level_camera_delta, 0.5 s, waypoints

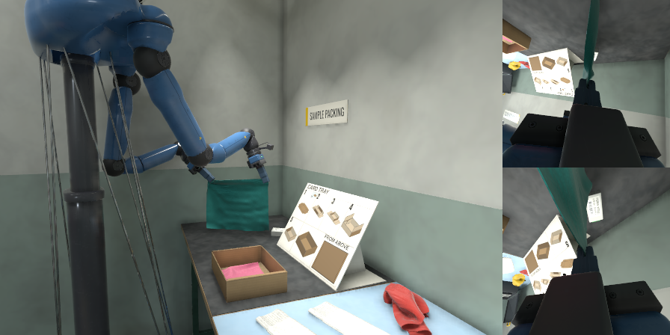R 66 194 1378, 39 91 -11, 28 0 96, 2. L -197 197 1454, 72 67 -21, 28 0 96, 3. Base. Camera 462, 0 10 100, 100 1 0

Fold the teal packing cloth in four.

R501500500500500500501 L500500500500500500501 B500500500
